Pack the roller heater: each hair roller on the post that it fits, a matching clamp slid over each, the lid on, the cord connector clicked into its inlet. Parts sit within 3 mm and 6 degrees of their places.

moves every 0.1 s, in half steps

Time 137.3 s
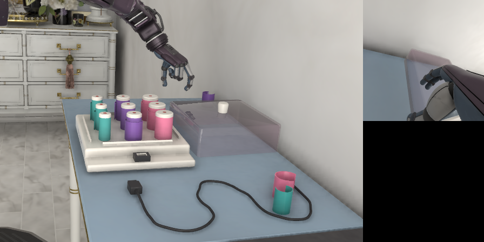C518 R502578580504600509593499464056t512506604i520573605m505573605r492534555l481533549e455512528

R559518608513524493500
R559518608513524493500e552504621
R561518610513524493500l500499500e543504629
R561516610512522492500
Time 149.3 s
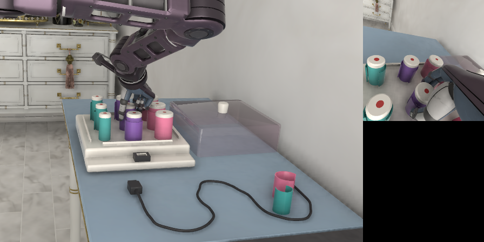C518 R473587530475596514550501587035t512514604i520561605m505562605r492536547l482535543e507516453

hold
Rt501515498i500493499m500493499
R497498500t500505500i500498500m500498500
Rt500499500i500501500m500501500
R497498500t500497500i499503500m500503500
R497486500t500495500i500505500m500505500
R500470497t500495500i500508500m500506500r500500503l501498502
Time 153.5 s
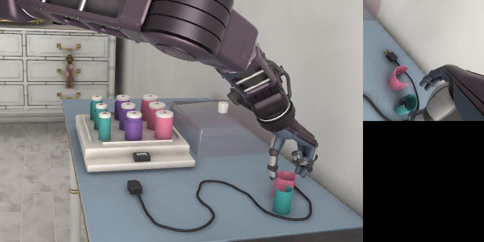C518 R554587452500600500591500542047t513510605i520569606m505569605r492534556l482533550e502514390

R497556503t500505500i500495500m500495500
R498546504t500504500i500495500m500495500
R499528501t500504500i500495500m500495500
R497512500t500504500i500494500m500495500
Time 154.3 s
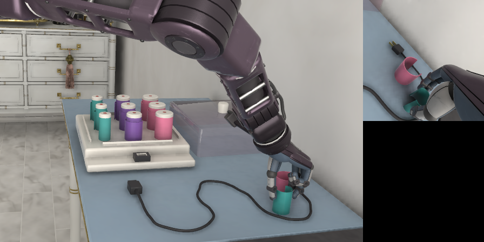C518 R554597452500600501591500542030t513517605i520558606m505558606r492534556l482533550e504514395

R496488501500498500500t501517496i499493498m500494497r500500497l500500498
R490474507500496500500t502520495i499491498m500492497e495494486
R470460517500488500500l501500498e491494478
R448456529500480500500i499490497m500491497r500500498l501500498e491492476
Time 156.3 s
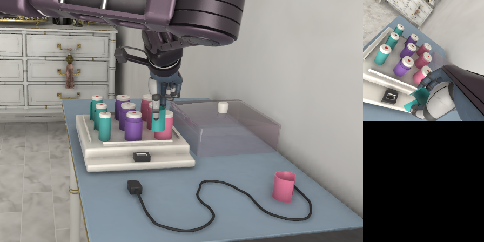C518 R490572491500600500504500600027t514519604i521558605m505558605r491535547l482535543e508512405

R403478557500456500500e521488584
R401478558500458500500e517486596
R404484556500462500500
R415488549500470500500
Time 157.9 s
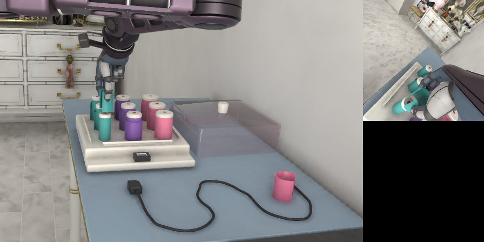C518 R462570508500600500466500594027t513519604i520558605m505558605r491536547l482535543e511510435

R497554500
R497572500
R497580500
R497564500e497526511
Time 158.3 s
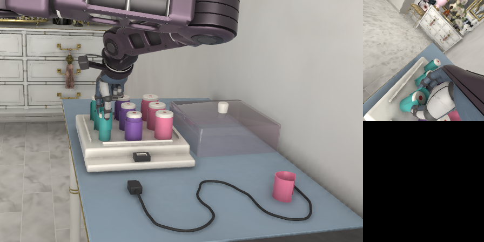C518 R462582508500600499466500594027t513519604i520558605m505558605r491536547l482535543e511517437

R499538499500500500500e497512508
R500514500e499504501
hold
hold
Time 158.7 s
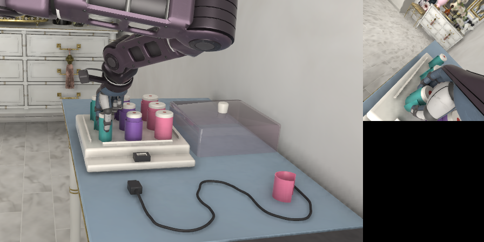C518 R462587508499600499466500594027t513519604i520558605m505558605r491536547l482535543e510519438

hold
Rt502514497i498492499m500494499
R497498500t500505499i499497499m500498499
Rt500499500i500501500m500501500
R499496501t500497500i501503500m500503500
R499486501t500495500i500505500m500505500
R500472500t500484500i500517500m500517500r500498502l500500502
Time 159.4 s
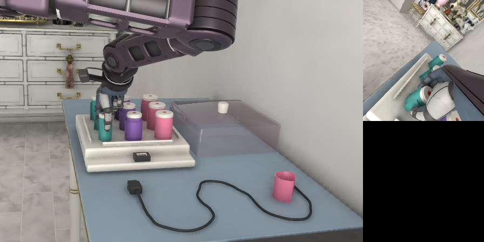C518 R462586508500600499466500594034t513515604i520561605m505561605r491536547l482535543e510518438

R506452495499502499500t500487500i500514500m500514500r500499503l500499503
R520440489500506497500t500492500r500498506l500498505
R550446478499514496500l500499503
R582462465499520493500r500500503
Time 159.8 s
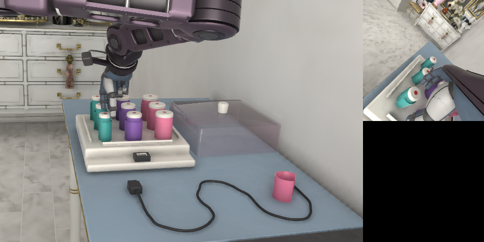C518 R465578507500600499468501595059t513503605i520575605m505575605r491534552l482533547e511513432

R601482456498526491500r500500502l501500501
R607496453499528490500r500500502l501500501
R605504455499532490500l500500501
R606508456498532489500l500500501
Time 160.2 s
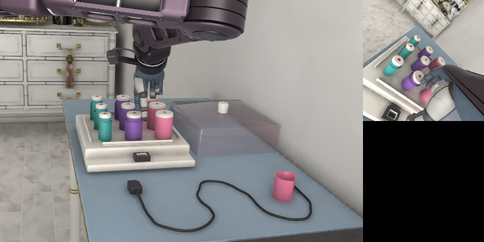C518 R486575497506600498487503599060t513503605i520575605m505575605r491534555l482533548e511512416

R608512455498534489500l500500501
R605514455499536487500
R605514455499536487500l500500501
R606514456498536486500
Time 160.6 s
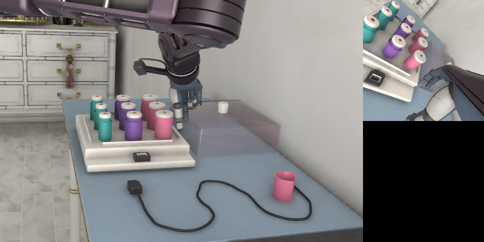C518 R507577489513599495510504599060t513503605i520575605m505575605r491534555l482533549e508512405

R606516456498536486500
R605518457498536486500
R606520456499536487500
R606520456498534489500l501500500
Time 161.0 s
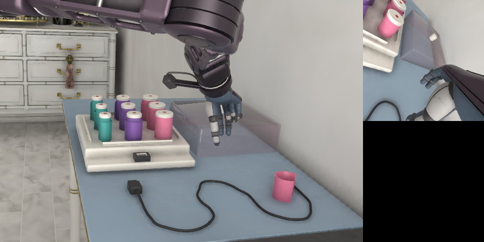C518 R528581480519598490533503594060t513503605i520575605m505575605r491534555l482533550e507512400

R606518456499532490500
R602516457499528490500
R595516461499524490500
R585514465499520490500
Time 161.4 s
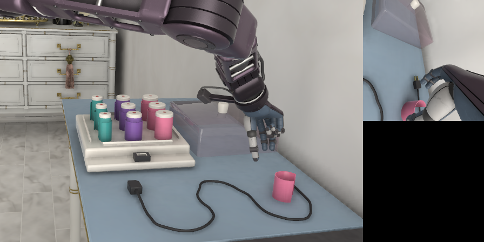C518 R548584471522596485551501586060t513503605i520575605m505575605r491534555l482533550e507512400

R566510474499514493500
R546508482499510496500
R524504491
R507500496
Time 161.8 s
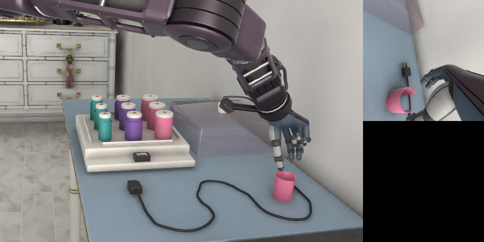C518 R558586467523596483557500582060t513503605i520575605m505575605r491534555l482533550e507513402

hold
hold
hold
R497524503t500504500i499495500m500495500
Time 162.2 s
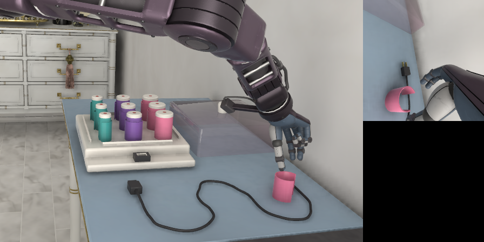C518 R558586467524596483557500582060t513503605i520575605m505575605r491534555l482533550e507513402

R498548504501500499500
R498558504t500504500i500495500m500495500
R497548503t500504500i500495500m500495500
R496528501t500504500i500495500m500495500
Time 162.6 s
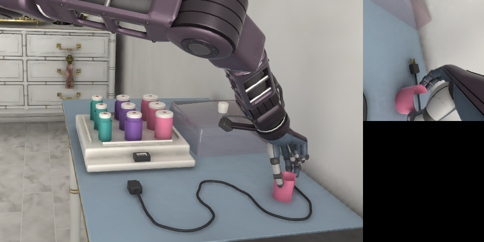C518 R558596468524596484557500582048t513508605i520568605m505568605r491534555l482533550e508515406

R497512500t500504500i500495500m500495500
Rt500499500i500499500m500495500
Rt500503500i500499500m500499500
Rt500511499i500496499m500497499r500500499l500500499
R499498501t501519497i499492499m500494498r500500497l500500498
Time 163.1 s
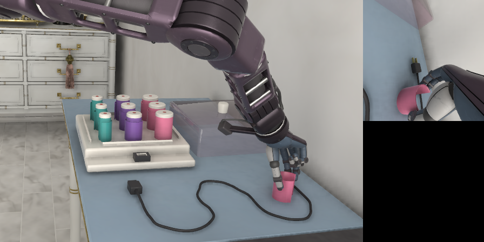C518 R558597468524596484557499582044t512510605i520566605m505566605r491534555l482533549e509516407

R496488504t501519497i499491499m500492498
R490474507t502519497i499489499m500490498l501500498
R474464519500498500500r500500498l501500498
R455460534r500500498
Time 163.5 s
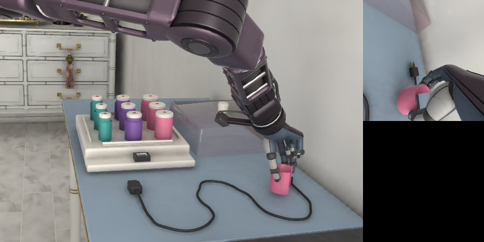C518 R557593469524596484557499582042t513511604i520566605m505565605r492534552l483533547e508515406

R434456550500496500500t501519497r500500498l500500498
R421454562500494500500
R415456565500492500500r500500498l500500498
R412456567500492500500
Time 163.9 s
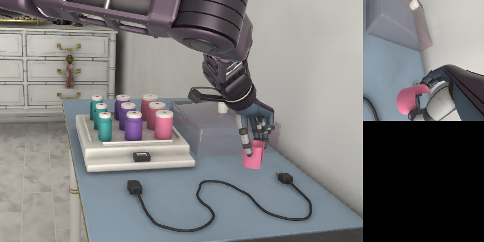C518 R541584481525596485554499584042t513511604i520565606m505565605r492533550l482533545e508514406

R412458567500492500500
R412458567499492501500r500501498l500501499
R412460567499492501500e511498550
R411458569500492500500e510494558
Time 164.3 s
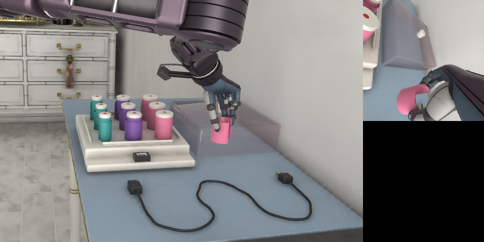C518 R525576494526596486549500587042t513511604i520565606m505565605r492534548l482534543e510514414

R411460569500492500500e509494568
R412462567500492500500e506496574
R411462569500494500500
R412466567500494500500
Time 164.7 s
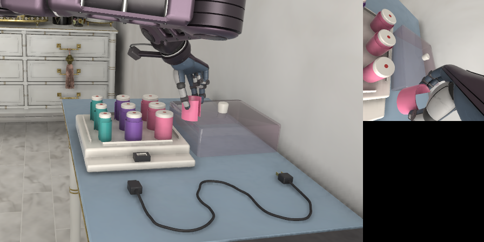C518 R509569507527596487545499589042t513511604i520565606m505565605r492534548l482534543e511513427

R417476563499494501500e495496583
R427486557e493482580
R446502542500496500500e492480562
R465512527e491482546
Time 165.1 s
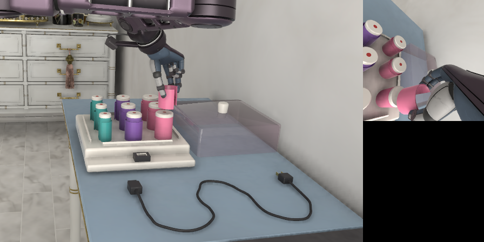C518 R497567516527596487543500590042t513511604i520565606m505565605r492534548l482534543e510511443

R481512512e495490524
hold
hold
hold
hold
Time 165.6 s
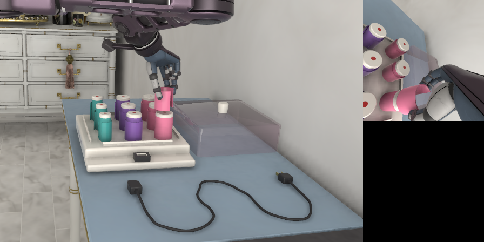C518 R495569517527596488542500591042t513511604i520565606m505565605r492534548l482534543e509510446

hold
hold
R499498499
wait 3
R499506499501500501500
R500516500503500503500
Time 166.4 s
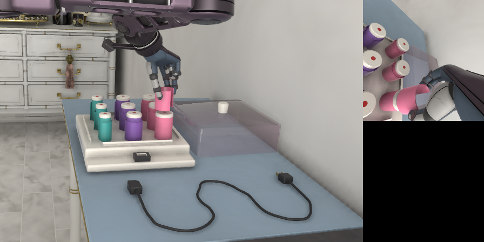C518 R495569517527596488542500591042t513511604i520565606m505565605r492534548l482534543e510510445

R500534500503500503500
R499552501
R497572500
R497580500
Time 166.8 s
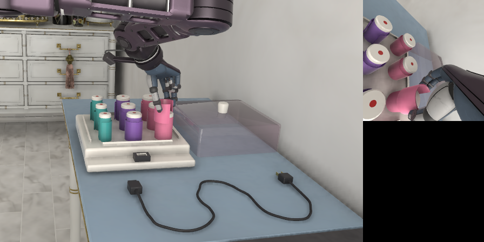C518 R495578517525596489542499591042t513511604i520565606m505565605r492534548l482534543e509515446

R497562500
R497538500
R497514500
hold
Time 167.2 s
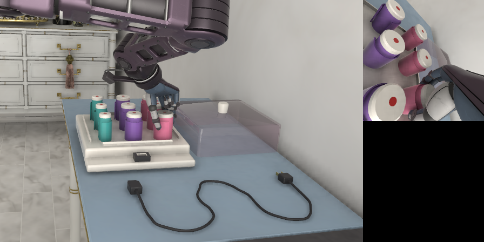C518 R495587518525596489542499591042t513511604i520565606m505565605r492534548l482534543e508519447

hold
Rt500514498i499492498m500493498r500501500l500501500
Rt500505500i500497500m500498500
R499498499t500499500i500501500m500501500r500499500l500499500
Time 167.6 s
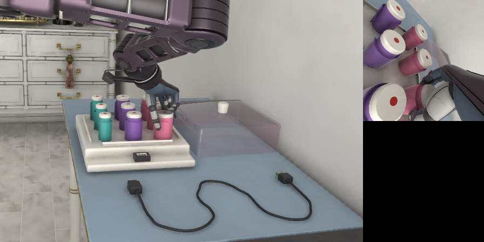C518 R495587517525596489542499591044t513510605i520566605m505565605r492535548l482535543e508519447

R499496499t500497500i500503500m500503500r500499500l500499500
R499486499t500495500i500505500m500505500e501488499
R499472501t500494500i500508500m500507500r500500503l501499503e503482497
R500452503501502501500t500498500i500505500r500499503e505474493
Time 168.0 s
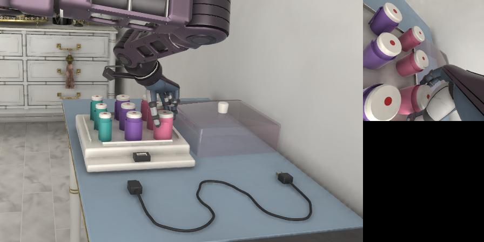C518 R495584517525596489542499591056t513504605i520573606m505572605r492534549l482533545e509518447

R507438507503504503500m500503500r500500506l501499505e505472490
R529434525505508506500e503470494
R552440545505514509500l500500502e500474506
R570456561508518512500r500500502l500500501e497482517
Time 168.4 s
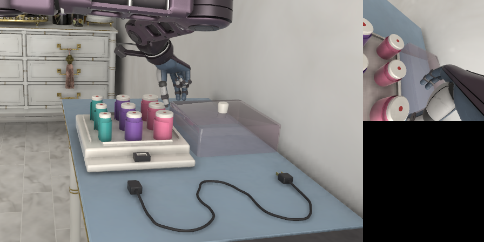C518 R502572523520598491548499588056t513505604i520573605m505573605r492534554l482533549e509512446

R577470568509520513500l500500501e493488528
R579484571511522515500
R581490570511524515500l500500501
R579498571511522515500
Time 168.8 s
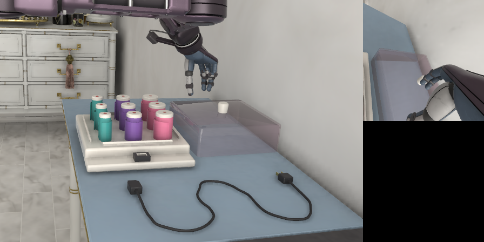C518 R517570536509599494561499579056t513505605i520573605m505573605r492534555l482533550e507511453

R579502568509520513500
R573504564510518510500
R562508555508516509500
R546514541507510505500
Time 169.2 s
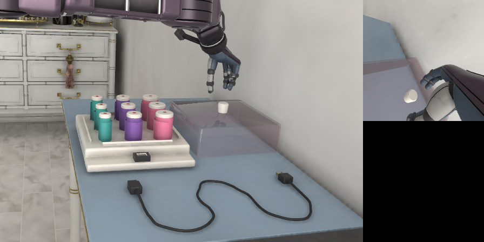C518 R530571548500600499569501572056t513505605i520573605m505573605r492534555l482533550e502514464

R530518527504506502500
R515512513503504500500
hold
hold
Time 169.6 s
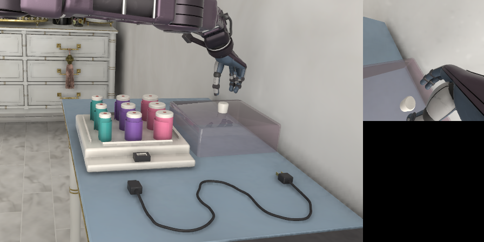C518 R533573551499600500571500571056t513505605i520573605m505573605r492534555l482533550e499517470

hold
R496526498t500505500i500495500m500495500
R494550500500498497500
R494560500t500505500i500495500m500495500e488526511
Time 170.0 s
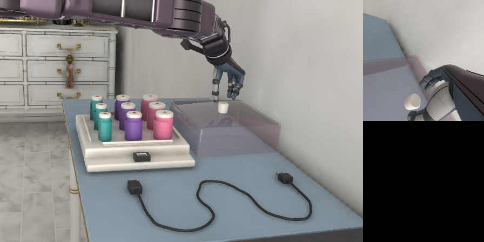C518 R533577551500600500571500571049t513508605i520570605m505570605r492534555l482533550e498519470

R497548500t500504500i500495500m500495500
R497528497t500504500i500495500m500495500
R497512497t500504500i500495500m500495500
Rt500504500i500495500m500495500
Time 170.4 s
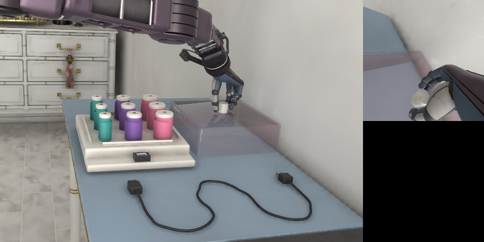C518 R533584551500600501570499571038t513514605i520563605m505563605r492534555l482533550e497522471

Rt500504500i500494500m500495500
R497498500t500504500i500494500m500495500
Rt500504500i500494500m500495500
Rt500504500i500494500m500495500
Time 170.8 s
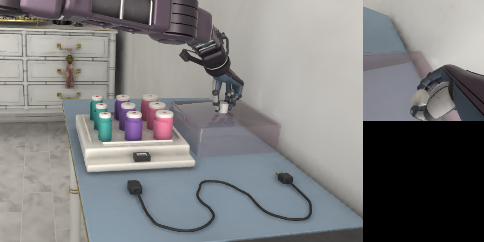C518 R533584551501600501570499571028t513518605i520557606m505558605r492534555l482533550e497522471

Rt500505500i500494500m500495500
Rt500505500i500494500m500495500
Rt500501500i499498500m500499500
Rt500509498i499494498m500496498r500500499l500500499
Rt501518494i498490496m500492496r500500498l500500498
Rt502524492i498487495m500488495r500500497l501500498
Rm500489495l501500498
Rt503524492i498486495m500488495r500500498l501501498
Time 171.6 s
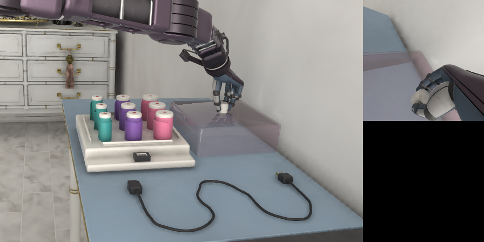C518 R533584551501600501570499571019t513522604i521552605m506554605r492534552l483533547e497522471

Rr500500498l500500498
R496488498m499488495r500500498l500500498
R496474498
R496452498r500500498l500500498
R493432498500502500500
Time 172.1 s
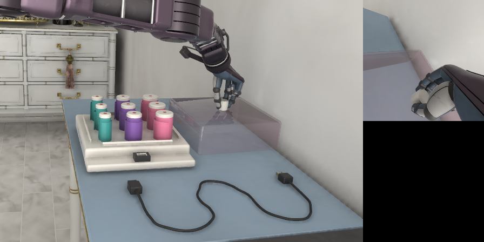C518 R533582551500600500570499571019t513522605i521552605m505553605r492533550l482533545e498520470

R486412497
R479400492r499501498l500501499
R462396486
R446402479500502500500
